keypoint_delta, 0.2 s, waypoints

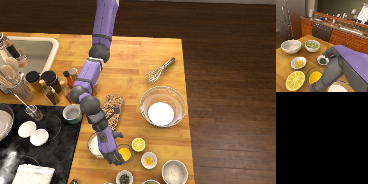R -74 817 245, 45 89 -1, 7 -5 -100, 93, tips 15 -10 122, 21 103 119, 4 105 123, -13 105 119, -28 102 98. Camera 933, 0 84 55, 100 1 0

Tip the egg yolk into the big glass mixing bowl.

R460518493512496500508496499
